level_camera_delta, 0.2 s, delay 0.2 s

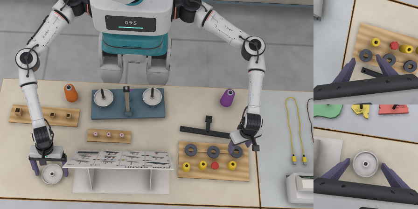R -397 1659 423, -1 94 -34, -100 0 3, 116. L 424 1602 531, 2 100 -7, -94 0 -35, 76. Base. Camera 1677, 3 91 42, 100 -4 0

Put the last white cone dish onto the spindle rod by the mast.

R500500500500500500471 L500500500 B500500500
